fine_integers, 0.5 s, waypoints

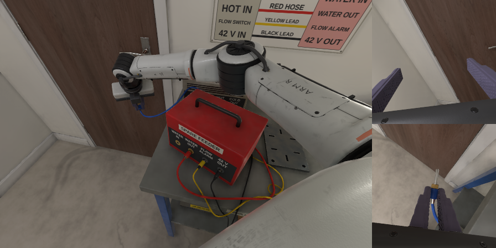R 706 -131 908, 44 -10 -89, -23 -97 0, 14. L 423 290 1395, 98 -13 -15, -17 -93 -31, 128. Base. Head -29 46. Camera 140 -40 1361, 61 -34 -72, -48 -87 0
70600,-13093,90840,29864,-3522,7136,1391,42343,29008,139527,-22339,5162,-19606,12800,0,0,0,-5056,8031

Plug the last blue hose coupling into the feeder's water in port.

68391,-6883,89290,29012,-6777,6396,0,42376,29098,139481,-22344,5157,-19608,12800,7,-17,-3,-5062,8032
